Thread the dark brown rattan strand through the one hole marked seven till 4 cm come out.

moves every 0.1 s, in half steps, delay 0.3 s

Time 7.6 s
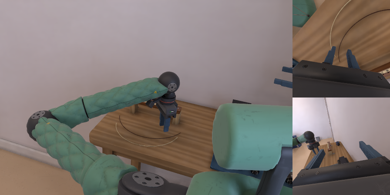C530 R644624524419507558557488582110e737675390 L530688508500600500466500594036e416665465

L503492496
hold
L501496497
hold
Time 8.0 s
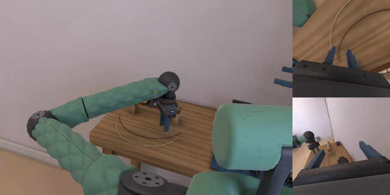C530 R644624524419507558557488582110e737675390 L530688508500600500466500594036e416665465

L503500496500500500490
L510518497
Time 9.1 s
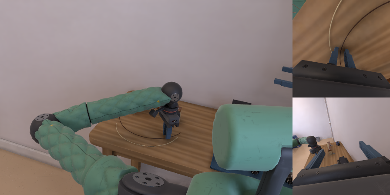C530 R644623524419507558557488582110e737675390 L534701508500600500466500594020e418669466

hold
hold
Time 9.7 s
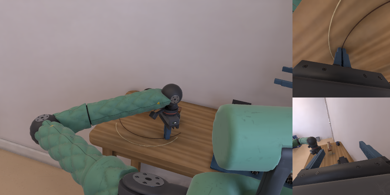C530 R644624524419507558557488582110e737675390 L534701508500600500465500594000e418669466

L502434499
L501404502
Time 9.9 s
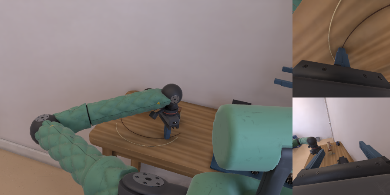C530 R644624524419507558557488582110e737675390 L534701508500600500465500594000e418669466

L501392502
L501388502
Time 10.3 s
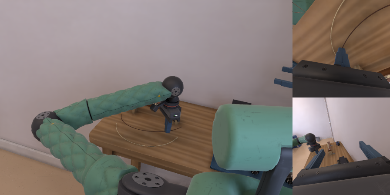C530 R644624524419507558557488582110e737675390 L534684509500600500465500594000e420664469

L499388514494490497500
L499392519489484492500
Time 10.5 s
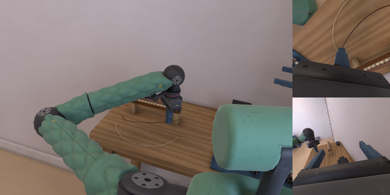C530 R644623524419507558557488582110e737675390 L534675509500600500465500594000e422660471

L499402523485478490500e522462520
L498422526483474489500e510450510
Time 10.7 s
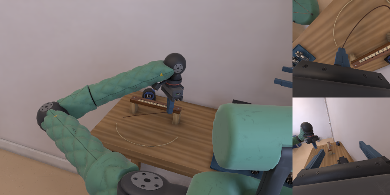C530 R644624524419507558557488582110e737675390 L534663511502600497463503593000e425656474

Re493508508 L498440526483472489500e501446502
L499456528482470487500e495450496
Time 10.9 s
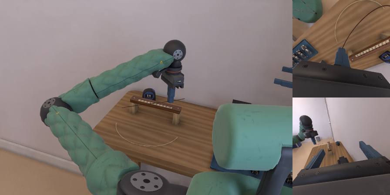C530 R644624524419507558557488582110e738675390 L534652513505600493456509590000e427652475

R501498497 L498472526482470487500e491458491
L498482529482470487500e495482496
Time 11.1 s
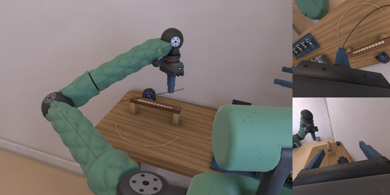C530 R644623524419507558557488582110e738675390 L534643518512598486446518582000e426645475

L498490529482470487500e500500500
L499496528481470486500e501512502
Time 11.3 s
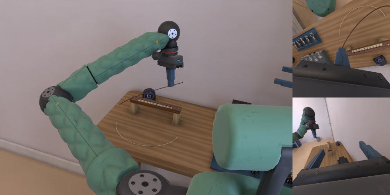C530 R644623524419507558557488582110e737675390 L534641520517597482440525576000e425640473

L499496528481470486500
L499498528482470487500
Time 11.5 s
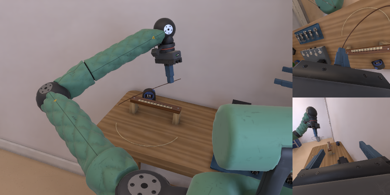C530 R644623524419507558557488582110e737675390 L533639523524594477433533567000e424639473

L499498528482472487500
L499496528482472487500
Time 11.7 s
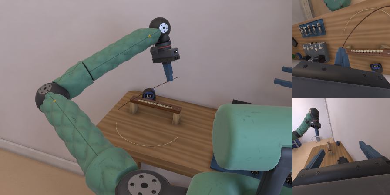C530 R644624524419507558557488582110e737675390 L533639527534590472427543553000e423641472

L499496528482470487500
L498496526482470487500
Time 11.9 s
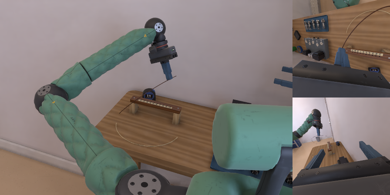C530 R644624524419507558557488582110e737675390 L533640530539587471425549544000e422642472

L498496526481470486500
L499498523482470487500
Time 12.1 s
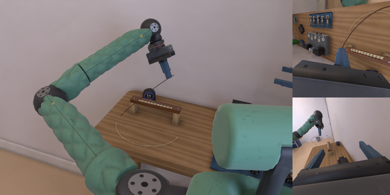C530 R644624524419507558557488582110e737675390 L532640533546583469423555533000e421643471

L501500522482470487500
L502500520482470487500
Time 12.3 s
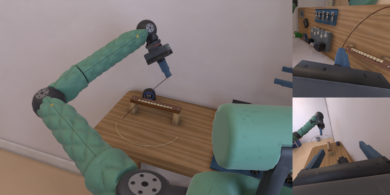C530 R644624524419507558557488582110e737675390 L532639536554578469423561520000e420645470

L499504519481470486500
L499510514481470486500
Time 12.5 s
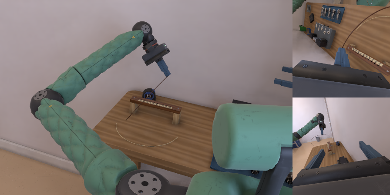C530 R644624524419507558557488582110e737675390 L532640539561573470425565506000e418646469

L501510513481470486500
L500512509482470487500
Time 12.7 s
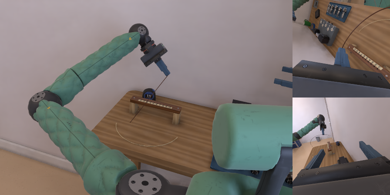C530 R644624524419507558557488582110e737675390 L532640542568568472428569493000e416647467

L501514506480470488500
L500516504480470488500
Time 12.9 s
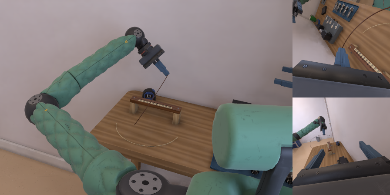C530 R644624524419507558557488582110e737675390 L532642544574562475433572480000e414649464

L501516502481472486500
L500518500481470486500
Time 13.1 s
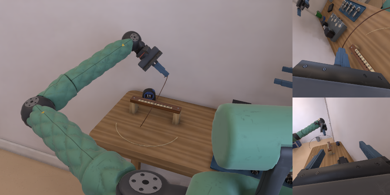C530 R644624524419507558557488582110e737675390 L532643545580557480439573468000e411650462

L501518497482470487500
L501520497482470487500
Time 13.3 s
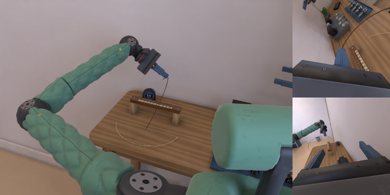C530 R644624524419507558557488582110e737675390 L532646545584552485447572456000e408652458

L501518497482470487500
L501518497482470487500
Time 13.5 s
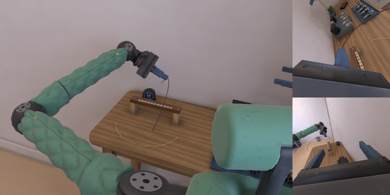C530 R644624524419507558557488582110e737675390 L532648546588547491456571445000e405653455

L501516497482472487500
L501516497481470486500
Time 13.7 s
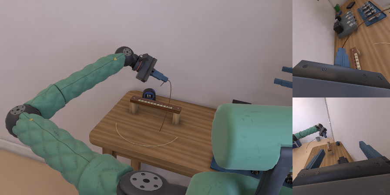C530 R644623524419507558557488582110e737675390 L532651546591542498467569436000e401653451

L501514497481470486500
L499512498482472487500
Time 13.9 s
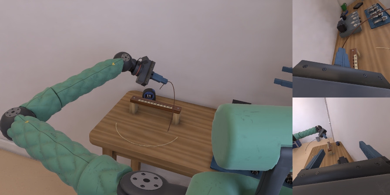C530 R644623524419507558557488582110e737675390 L532653546593538505477566428000e399653447

L501510497483474489500
L501506497485476490500
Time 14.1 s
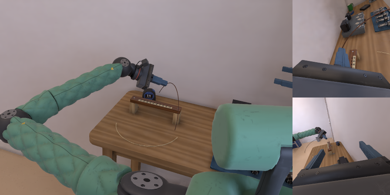C530 R644624524419507558557488582110e737675390 L532655546594532515492559420000e396653444

L501504497485478490500
L501502497486480492500
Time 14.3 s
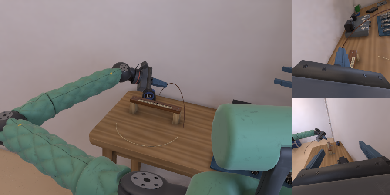C530 R644624524419507558557488582110e737675390 L532656546593530520501555417000e394653441

L501500497490482494500
L501496497493486495500
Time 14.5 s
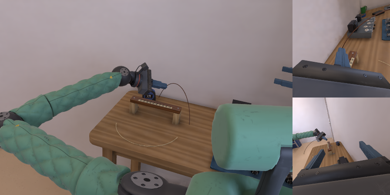C530 R644624524419507558557488582110e737675390 L532658546592527528512549414000e393652439

L503496496494490494500
L501498497495492496500
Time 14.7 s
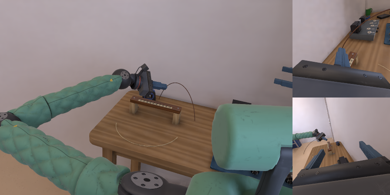C530 R644624524419507558557488582110e737675390 L532658546591526532518545413000e392652438

hold
L501496497497498499500
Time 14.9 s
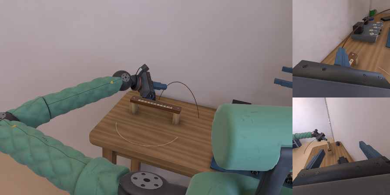C530 R644624524419507558557488582110e737675390 L532658546590525537524542413000e392651437

hold
hold
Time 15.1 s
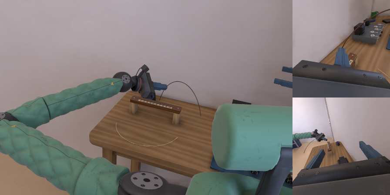C530 R644624524419507558557488582110e737675390 L532658546589525538526541412000e392651437

hold
hold
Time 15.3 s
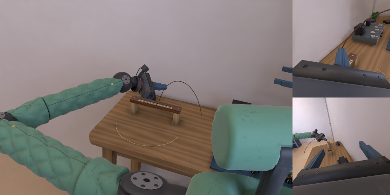C530 R644624524419507558557488582110e737675390 L532658546589525538527540412000e392651437

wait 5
L503502498
L508506498
L511508499
L510508501
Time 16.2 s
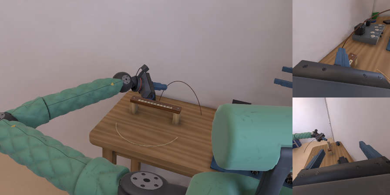C530 R644624524419507558557488582110e737675390 L532658546589525538526540412000e392651437

L507510501
L503510498
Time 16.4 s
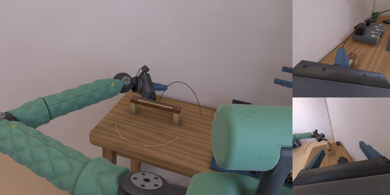C530 R644624524419507558557488582110e737675390 L533659546589525538526540412000e392652438

L503510496
L501506497
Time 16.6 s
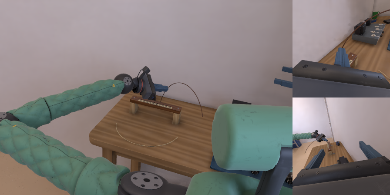C530 R644624524419507558557488582110e737675390 L533661546589525538526540412000e393652438

L501504497
L501504497
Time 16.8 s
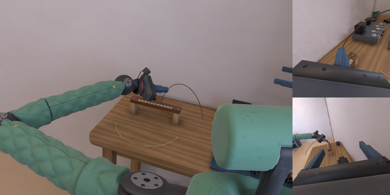C530 R644624524419507558557488582110e737675390 L533662546589525538526540412000e392652438

hold
hold
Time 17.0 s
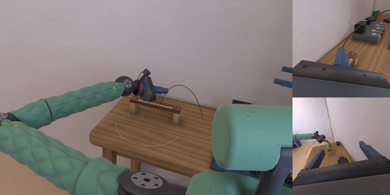C530 R644624524419507558557488582110e737675390 L533663546589525538526540412000e392653438

hold
hold
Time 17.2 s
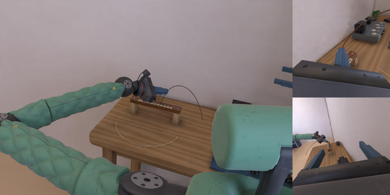C530 R644624524419507558557488582110e737675390 L534664546589525538526540412000e392653438

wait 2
L498504497502498499500
L495512496503498496500
L493516495501500490500
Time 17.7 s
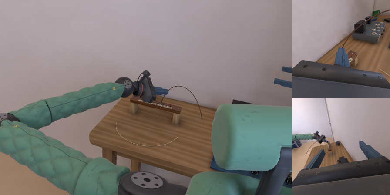C530 R644624524419507558557488582110e737675390 L534664546589525538526540412000e392653438

L489514497498500485500
L489520501493500488500
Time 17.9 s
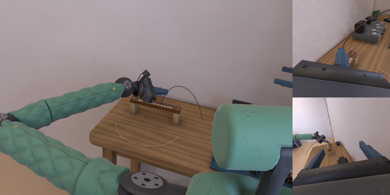C530 R644624524419507558557488582110e737675390 L533665546589524539527540413000e392653437

L491526505488500491500
L493528504484500493500
